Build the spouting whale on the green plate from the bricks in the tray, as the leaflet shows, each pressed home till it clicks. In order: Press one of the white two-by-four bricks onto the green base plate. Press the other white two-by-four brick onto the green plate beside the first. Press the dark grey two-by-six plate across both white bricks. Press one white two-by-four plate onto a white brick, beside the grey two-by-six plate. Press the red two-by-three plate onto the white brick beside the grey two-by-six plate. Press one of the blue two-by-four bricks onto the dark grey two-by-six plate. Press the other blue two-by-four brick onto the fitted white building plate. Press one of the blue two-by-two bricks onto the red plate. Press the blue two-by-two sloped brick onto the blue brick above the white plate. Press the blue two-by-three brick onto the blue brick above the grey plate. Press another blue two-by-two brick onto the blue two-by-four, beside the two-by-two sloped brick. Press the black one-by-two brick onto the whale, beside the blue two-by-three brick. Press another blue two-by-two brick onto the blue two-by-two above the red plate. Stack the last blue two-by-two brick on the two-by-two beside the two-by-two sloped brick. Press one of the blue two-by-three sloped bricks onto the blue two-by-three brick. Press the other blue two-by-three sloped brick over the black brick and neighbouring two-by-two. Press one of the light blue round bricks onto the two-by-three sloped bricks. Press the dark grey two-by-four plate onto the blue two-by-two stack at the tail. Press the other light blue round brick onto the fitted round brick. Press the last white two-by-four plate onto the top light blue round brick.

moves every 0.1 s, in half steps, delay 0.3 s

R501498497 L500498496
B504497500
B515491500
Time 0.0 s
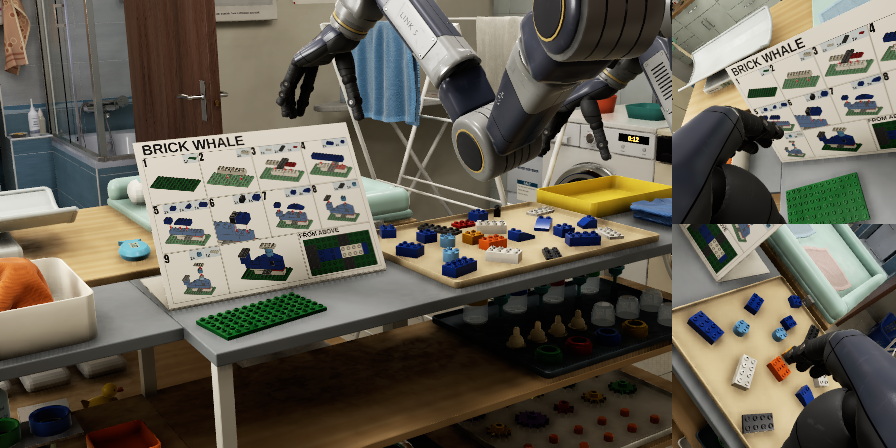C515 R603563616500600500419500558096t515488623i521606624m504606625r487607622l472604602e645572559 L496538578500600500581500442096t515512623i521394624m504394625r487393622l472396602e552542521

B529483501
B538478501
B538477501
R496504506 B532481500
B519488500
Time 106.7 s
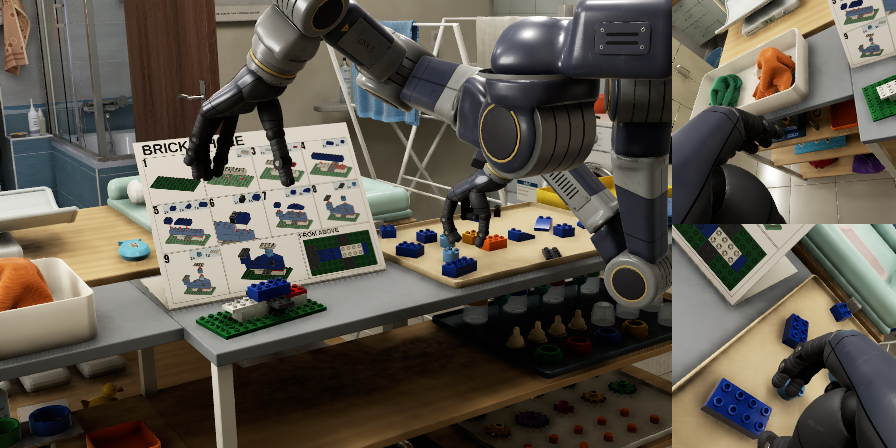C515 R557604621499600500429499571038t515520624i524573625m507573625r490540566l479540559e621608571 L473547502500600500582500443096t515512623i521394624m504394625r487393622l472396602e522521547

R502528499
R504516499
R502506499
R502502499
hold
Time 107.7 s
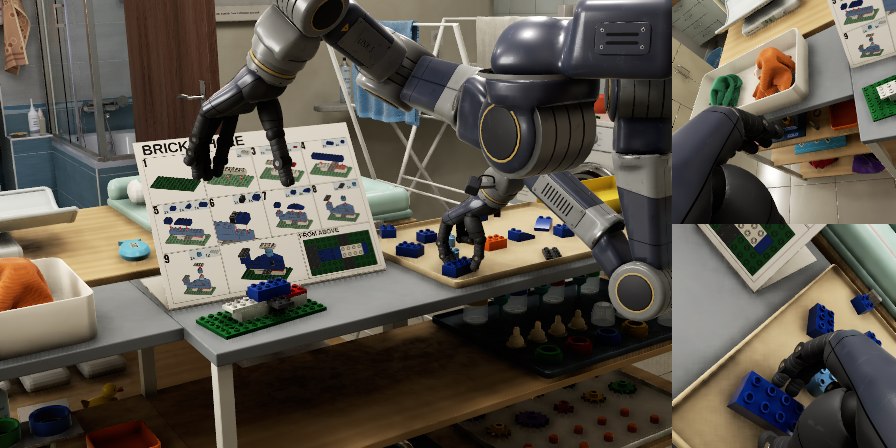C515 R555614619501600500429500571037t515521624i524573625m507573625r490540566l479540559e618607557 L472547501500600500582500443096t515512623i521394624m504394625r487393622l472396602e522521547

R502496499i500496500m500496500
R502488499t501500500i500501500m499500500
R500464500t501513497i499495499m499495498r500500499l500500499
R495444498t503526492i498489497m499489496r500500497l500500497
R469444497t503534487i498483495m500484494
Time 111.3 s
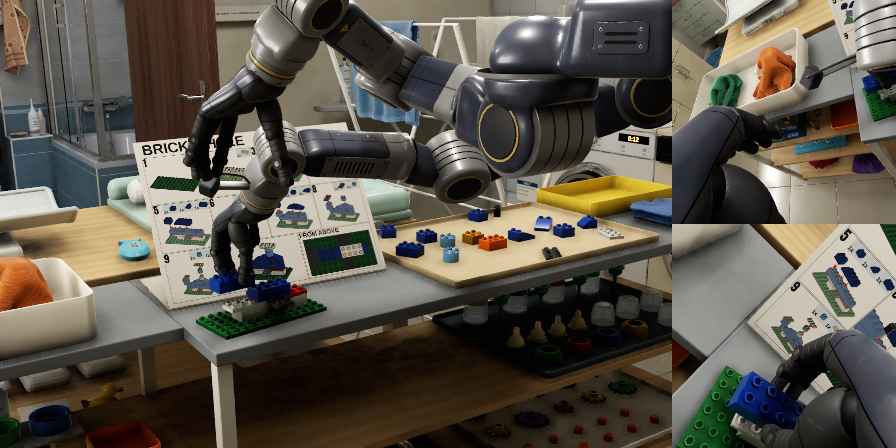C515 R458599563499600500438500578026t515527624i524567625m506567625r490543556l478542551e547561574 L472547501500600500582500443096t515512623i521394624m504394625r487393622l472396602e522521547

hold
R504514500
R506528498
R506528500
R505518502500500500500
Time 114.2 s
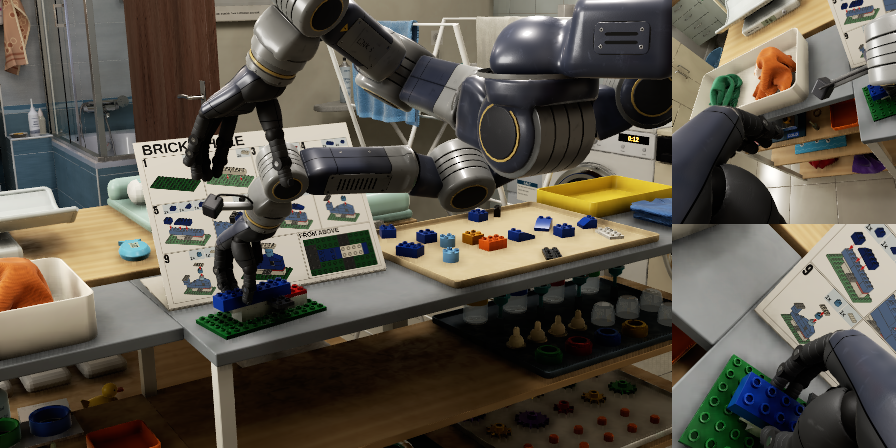C515 R459607564500600500438500578030t514524624i524569625m506569625r490543556l478542551e548564574 L472547501500600500582500443096t515512623i521394624m504394625r487393622l472396602e522521547

R502454499t501499500i500501500r500498507l501498506
R503464501r500499504
Rr500500504l500500503
Rr500500502l500500502
Rm500501500r500500502l500500502
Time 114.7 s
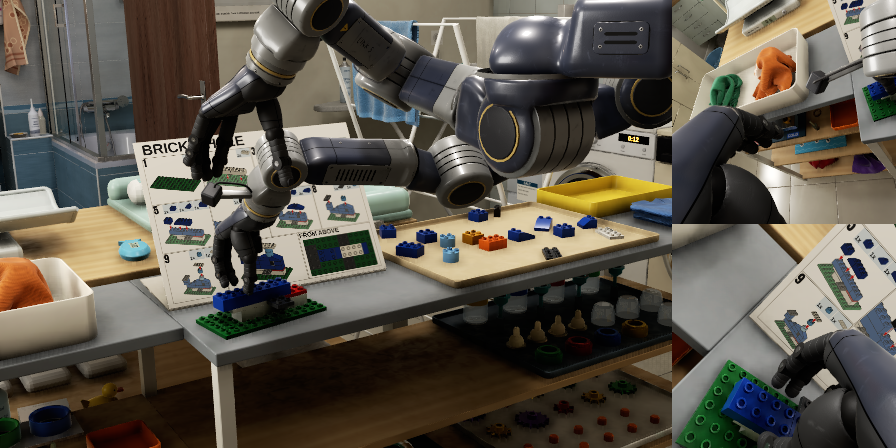C515 R459600564500600500438500578038t515520624i524573625m506573625r490541561l479540556e547562575 L472547501500600500582500443096t515512623i521394624m504394625r487393622l472396602e522521547

hold
Rr500500502e495488510
Rr500499501e492478518
R503498501r500499501e492474518
Re493476515
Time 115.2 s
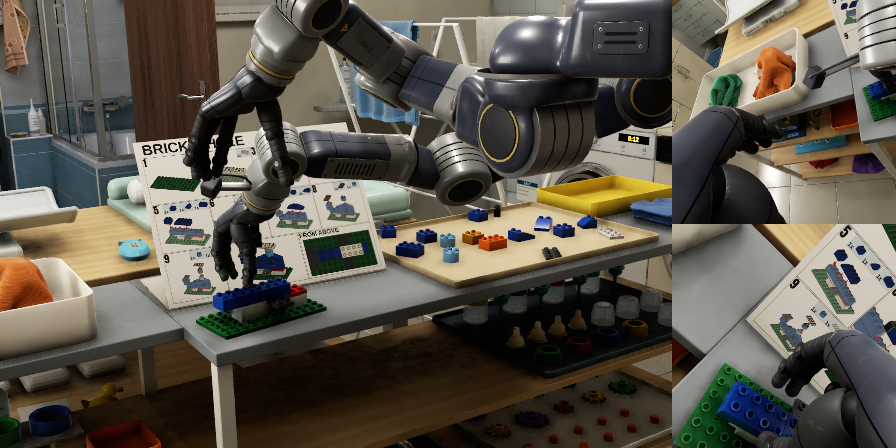C515 R459600564500600500438500578038t515520624i524573625m507574625r490541565l479539559e547561576 L472547501500600500582500443096t515512623i521394624m504394625r487393622l472396602e522521547

Re493474515
hold
hold
hold
hold
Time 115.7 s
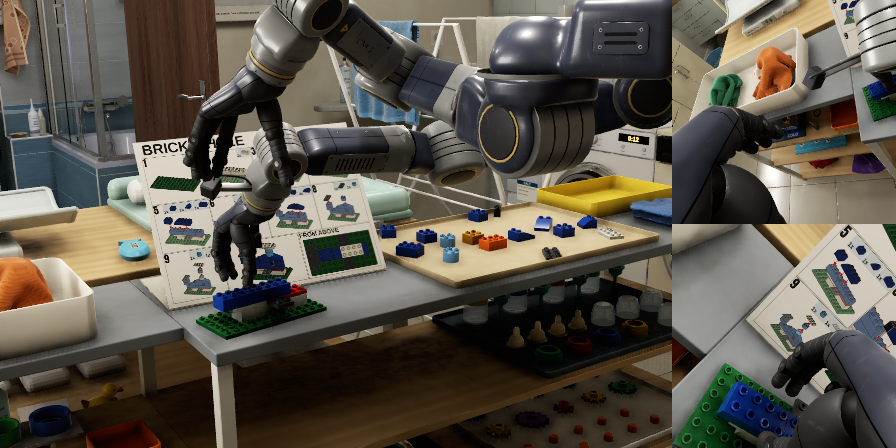C515 R459600564500600500438500578038t515520624i524573625m507574625r490540566l479539559e546555580 L472547501500600500582500443096t515512623i521394624m504394625r487393622l472396602e522521547

R525484516500496500500e510504539
R549472535500492500500e524514574
R571476552500486500500e542530595
R585484562500480500500e559540602
R591492566500478500500e571540599
R593496566500480500500
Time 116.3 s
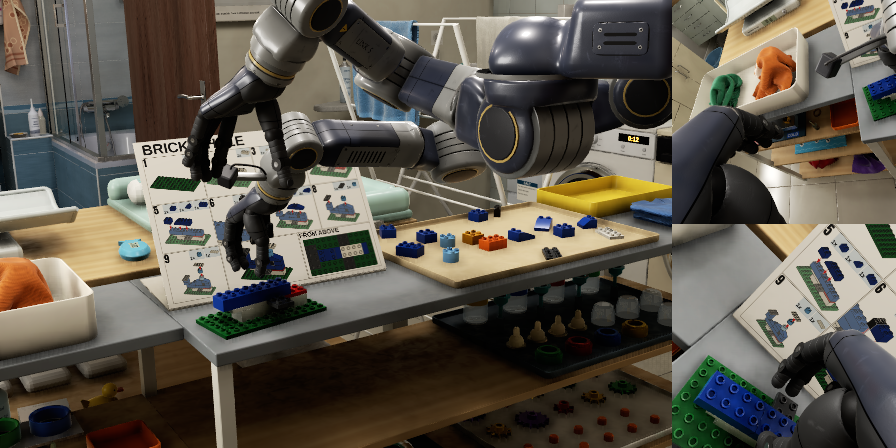C515 R467596570499600500433500574038t515520624i524573625m507574625r490540566l479539559e551559593 L472547501500600500582500443096t515512623i521394624m504394625r487393622l472396602e522521547

R593500566499480498500
R593500566499478498500
R592502568499478498500e600530563
R592504568502478499500e606522556
R591504566502480499500
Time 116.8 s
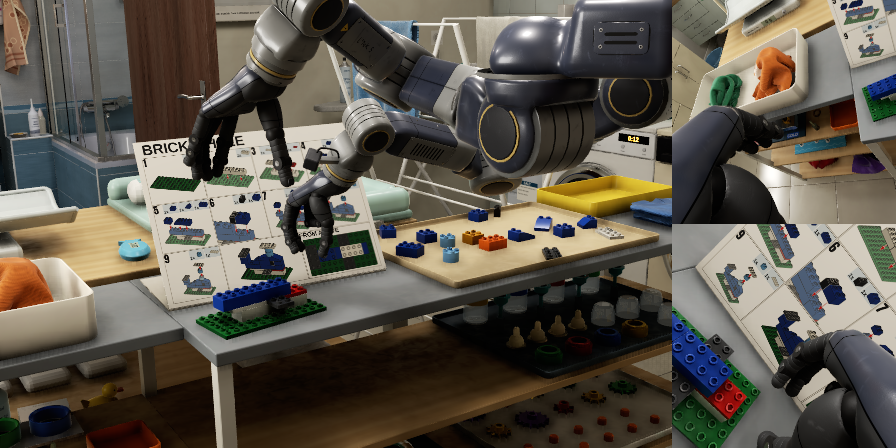C515 R494595590499600500419499558038t515520624i524573625m507574625r490540566l479539559e574570616 L472547501500600500582500443096t515512623i521394624m504394625r487393622l472396602e522521547

R592502564499480498500
R590502564499478498500
R591504566500478500500e622516508
R591504566500480500500e621510499
R591504566499480498500e615508487
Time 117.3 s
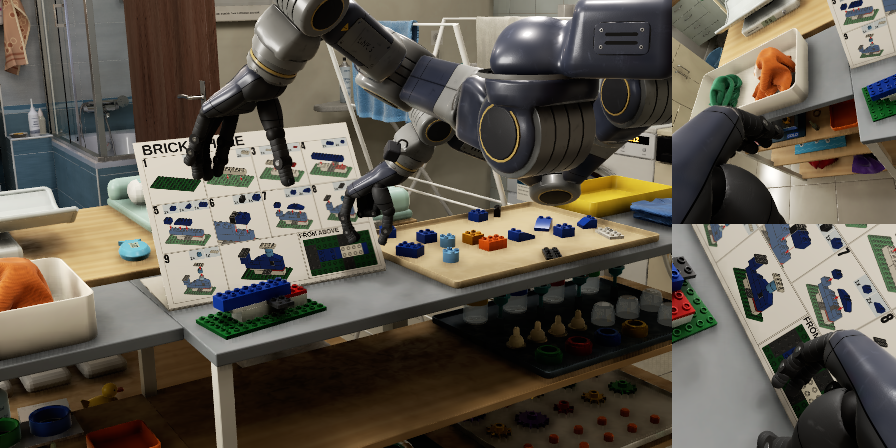C515 R516596606499600500409500542038t515520624i524573625m507574625r490540566l479539559e605578626 L473547501500600500582500443096t515512623i521394624m504394625r487393622l472396602e522521547

R589502567499480498500e609506476
R590502564502480499500e602502470
R590504564502478499500e592498467
R591504566500478500500e579494466
R589502567500480500500
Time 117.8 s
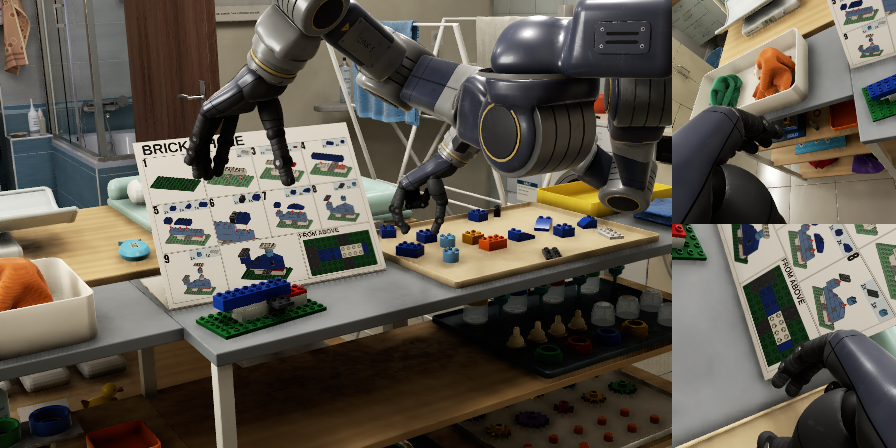C515 R543597626499600500402499522038t515520624i524573625m507574625r490540566l479539559e637580621 L473547502500600500582500443096t515512623i521394624m504394625r487393622l472396602e522521547

R590502564501480497500
R590504564501478497500
R590502564500478500500
R590502564500478500500e533480490
R590504564502478499500e527474498
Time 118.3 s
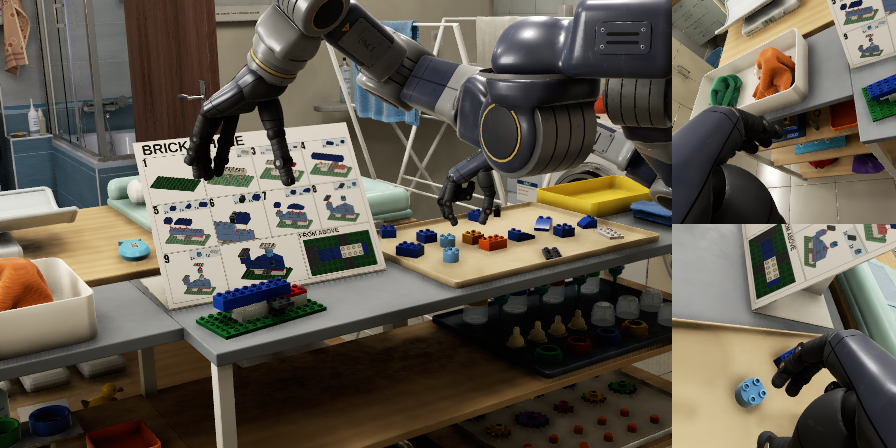C515 R566599642500600500400500505038t515520624i524573625m507574625r490540566l479539559e655578612 L473547502500600500582500443096t515512623i521394624m504394625r487393622l472396602e522521547

R588502565502478499500e519474506
R588502563500478500500e513472512
R590502563502480499500e509468518
R590504563501480497500e505466524
R587504561501478497500e499462530
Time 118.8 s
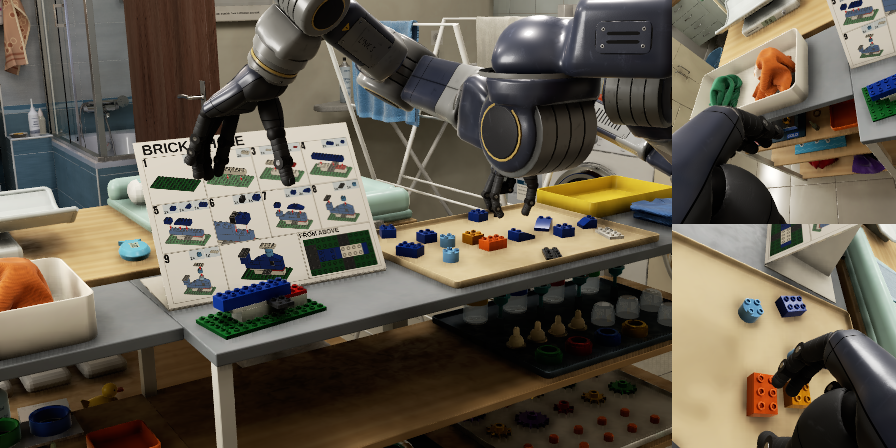C515 R590600660499600500401499484038t515520624i524573625m507574625r490540566l479539559e661572611 L473547502500600500582500443096t515512623i521394624m504394625r487393622l472396602e522521547

R582506559502478499500e494460534
R568512549502484499500
R552516536500488500500
R530510518
hold
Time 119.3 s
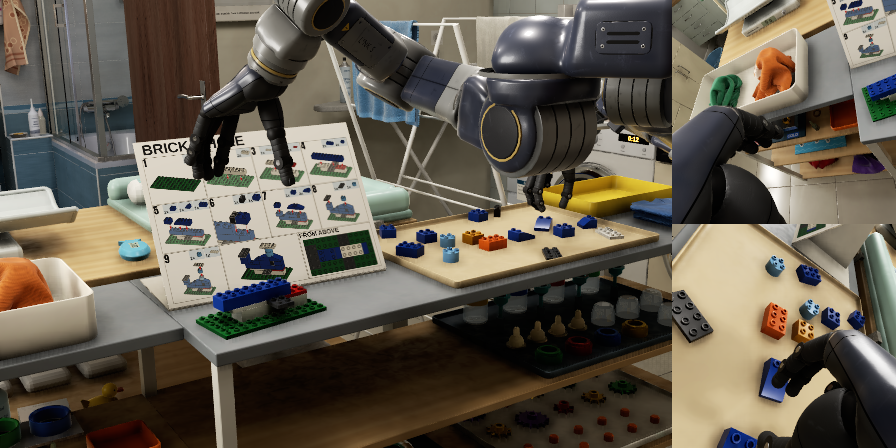C515 R612602676499600500406499467038t515520624i524573625m507574625r490540566l479539559e661563618 L473547502500600500582500443096t515512623i521394624m504394625r487393622l472396602e522521547

hold
hold
hold
hold
hold
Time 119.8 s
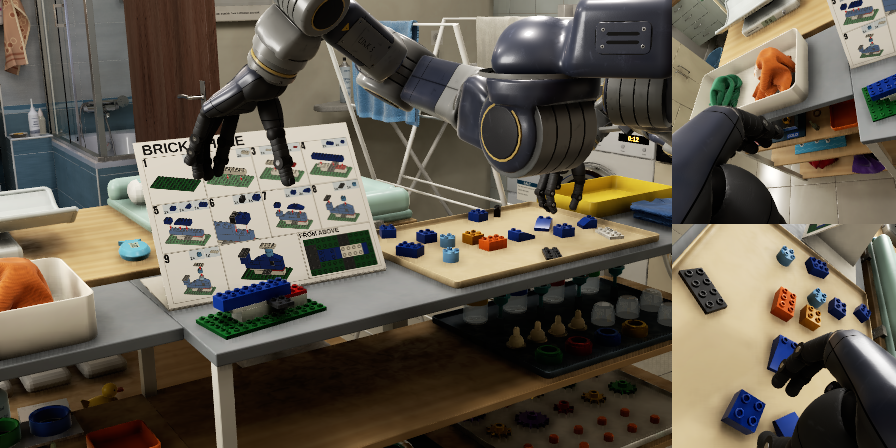C515 R616603679499600500407499464038t515520624i524573625m507574625r490540566l479539559e660562620 L473547502500600500582500443096t515512623i521394624m504394625r487393622l472396602e522521547

R499498496
hold
R499498496
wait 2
R505516485502500499500
R510534475
R507540480
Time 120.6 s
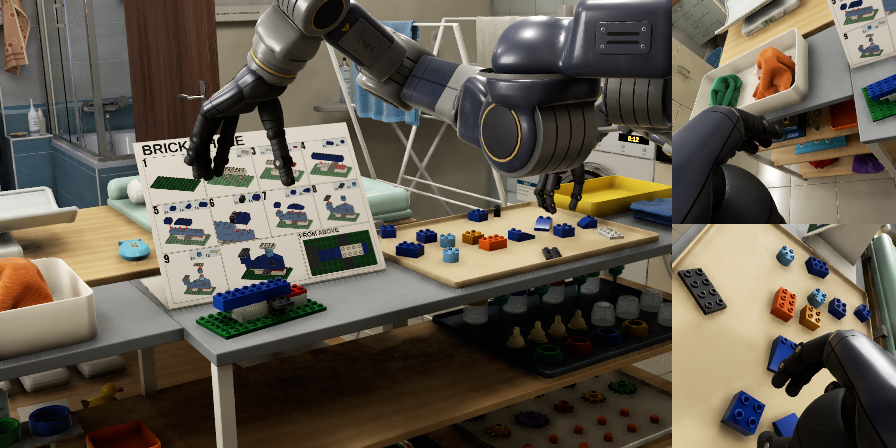C515 R616603679499600500407499464038t515520624i524573625m507574625r490540566l479539559e660562620 L473547502500600500582500443096t515512623i521394624m504394625r487393622l472396602e522521547

R503536490
R501526497
R499516498
hold
hold
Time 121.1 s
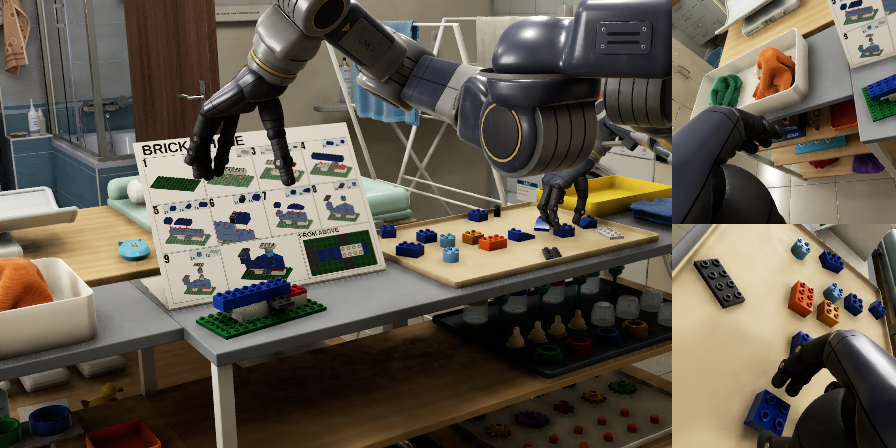C515 R617612676500600500407500464038t515520624i524573625m507574625r490540566l479539559e661568616 L473547502500600500582500443096t515512623i521394624m504394625r487393622l472396602e522521547

hold
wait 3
R501496497
hold
hold
hold
